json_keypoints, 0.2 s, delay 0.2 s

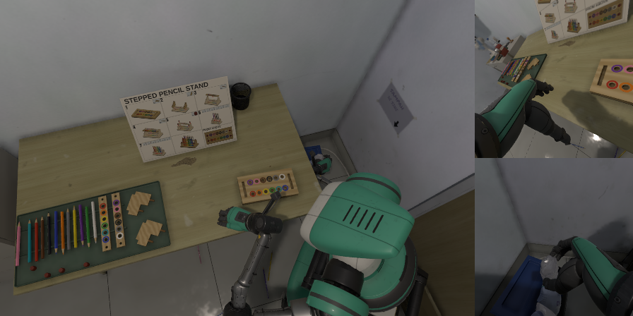R 336 -554 366, 34 -55 -76, -81 -59 6, 46, tips 15 15 124, 24 77 125, 6 76 125, -11 43 56, -22 42 51. L 534 90 848, 0 0 -100, -100 0 0, 96, tips 15 12 123, 21 -106 124, 4 -106 125, -12 -107 122, -28 -104 102. Base. Camera 419 345 1937, 19 -39 -90, -89 -45 1
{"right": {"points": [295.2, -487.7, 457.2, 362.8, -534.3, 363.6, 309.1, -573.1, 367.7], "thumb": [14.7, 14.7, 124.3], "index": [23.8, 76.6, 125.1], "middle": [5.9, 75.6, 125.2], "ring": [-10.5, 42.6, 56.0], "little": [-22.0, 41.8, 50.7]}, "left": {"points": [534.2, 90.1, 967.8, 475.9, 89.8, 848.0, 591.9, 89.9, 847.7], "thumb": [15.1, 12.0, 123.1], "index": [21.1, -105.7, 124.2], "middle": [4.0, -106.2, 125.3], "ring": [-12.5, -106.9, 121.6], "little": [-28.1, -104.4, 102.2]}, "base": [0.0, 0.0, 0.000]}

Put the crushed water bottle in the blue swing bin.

{"right": {"points": [296.8, -490.1, 402.8, 357.3, -539.0, 307.8, 315.6, -569.3, 310.8], "thumb": [15.5, 26.7, 122.7], "index": [22.8, 70.3, 124.2], "middle": [6.1, 70.6, 124.2], "ring": [-10.7, 42.8, 55.8], "little": [-21.6, 41.7, 50.6]}, "left": {"points": [534.4, 90.2, 967.4, 476.1, 89.8, 847.5, 592.1, 90.0, 847.2]}}
